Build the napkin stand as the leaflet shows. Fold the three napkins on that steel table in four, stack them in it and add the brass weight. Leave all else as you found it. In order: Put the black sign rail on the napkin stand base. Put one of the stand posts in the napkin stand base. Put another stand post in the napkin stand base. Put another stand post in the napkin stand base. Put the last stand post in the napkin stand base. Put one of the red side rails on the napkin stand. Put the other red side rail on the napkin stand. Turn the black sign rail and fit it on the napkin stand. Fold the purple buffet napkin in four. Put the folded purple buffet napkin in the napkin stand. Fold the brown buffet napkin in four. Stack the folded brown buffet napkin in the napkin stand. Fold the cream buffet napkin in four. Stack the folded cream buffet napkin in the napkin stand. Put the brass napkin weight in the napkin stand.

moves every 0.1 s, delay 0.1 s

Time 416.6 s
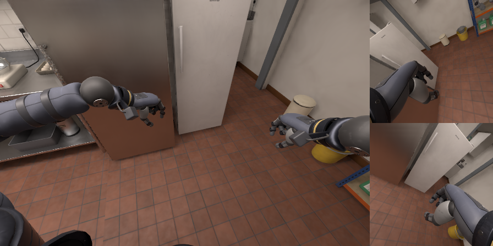C545 R572601327497599517490483598016t515525624i515569625m507544574r490540566l479539560e633563237 L472601351512599512431517430020t515478624i515428626m506457574r490460566l479461559e375565295 E514545

R496498498 B497501480
L498501503 B499501495
R499502505 L498502504 B503501506
B508501514
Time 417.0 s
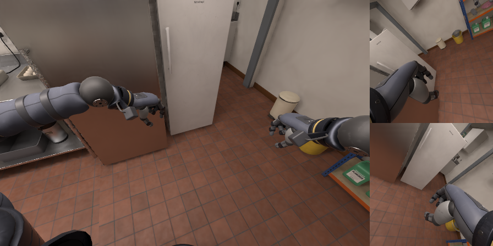C545 R572600328498598518490482598016t515525624i515569625m507544574r490540566l479539560e634563239 L472600351512599512431517430020t515478624i515428626m506457574r490460566l479461559e376565297 E514545

R499500500 B514501519
B519501524
R500501503 B524501529
B528501535
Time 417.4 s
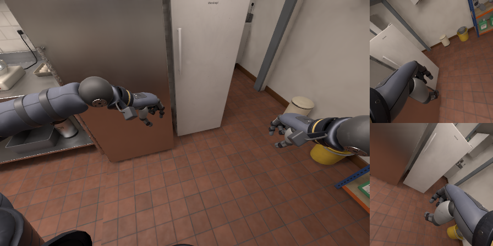C545 R572600329498598518490482598016t515525624i515569625m507544574r490540566l479539560e634563238 L472600352512598513431518430020t515478624i515428626m506457574r490460566l479461559e376565297 E514545

B532502542
B536502549
R498499500 L498500500 B540502554
B543502558
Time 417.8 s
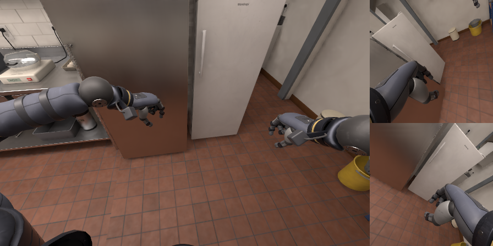C545 R571600329498598518490482598016t515525624i515569625m507544574r490540566l479539560e633563236 L472600351512598512431517430020t515478624i515428626m506457574r490460566l479461559e377565297 E514545

L499501501 B546503564
B549503569
B552503573
R498500501 B553504576
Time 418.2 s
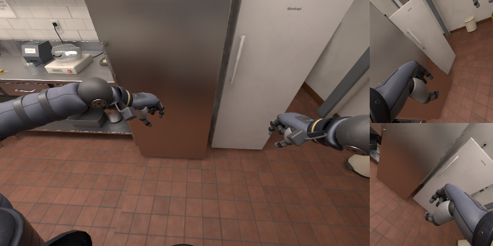C545 R571600329498598518490482598016t515525624i515569625m507544574r490540566l479539560e633563234 L471600351512598512431517430020t515478624i515428626m506457574r490460566l479461559e376565296 E514545

B555504579
L498500500 B556504580
B556504580
B556505582
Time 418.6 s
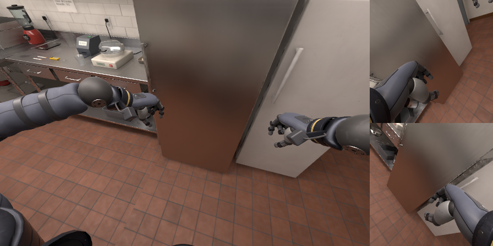C545 R571600329498598518490482598016t515525624i515569625m507544574r490540566l479539560e633563233 L471600351512599512431517430020t515478624i515428626m506457574r490460566l479461559e377565297 E514545

B556505581
B556504579
B555504577
B553504576
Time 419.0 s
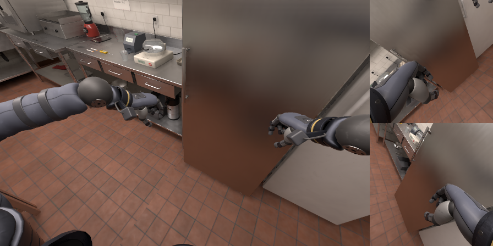C545 R571600329498598518490482598016t515525624i515569625m507544574r490540566l479539560e633563234 L471600351512598512431517430020t515478624i515428626m506457574r490460566l479461559e377565296 E514545

B550504573
B548504568
B545503564
B542503558
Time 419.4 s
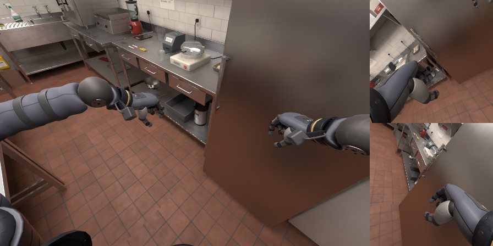C545 R571600329498598517490482598016t515525624i515569625m507544574r490540566l479539560e633563234 L471600351512598512431517430020t515478624i515428626m506457574r490460566l479461559e376565296 E514545

B539503554
B535502548
B531502540
R500499498 L500499499 B526501534
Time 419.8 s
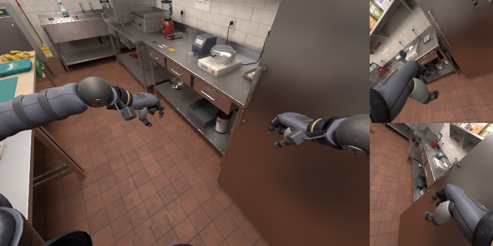C545 R571600329498598517490482598016t515525624i515569625m507544574r490540566l479539560e633563240 L471600351512599512431517430020t515478624i515428626m506457574r490460566l479461559e375565295 E514545

B522501528
L501499498 B517501521
R501499498 B512501516
R501500498 L502499499 B507501509
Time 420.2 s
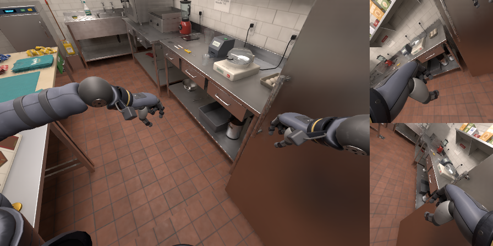C545 R571600328498598517490482598016t515525624i515569625m507544574r490540566l479539560e634563239 L472600351512598512431517430020t515478624i515428626m506457574r490460566l479461559e376565295 E514545

L501499498
B501501502
R500499498 B501501504
B502501506
